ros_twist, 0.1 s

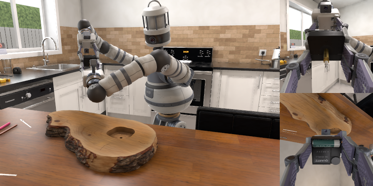R 455 94 257, 12 74 -66, -99 16 0, 58. L 460 125 230, -17 -93 32, -98 17 0, 55. Camera 701 1054 344, -45 -86 -25, -88 47 0

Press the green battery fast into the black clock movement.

right_twist: {linear: {x: -0.002, y: -0.007, z: 0.013}, angular: {x: 0.00, y: 0.00, z: 0.00}}
right_gripper: {position: 0.063}
left_twist: {linear: {x: 0.000, y: 0.000, z: 0.000}, angular: {x: 0.00, y: 0.00, z: 0.00}}
left_gripper: {position: 0.046}
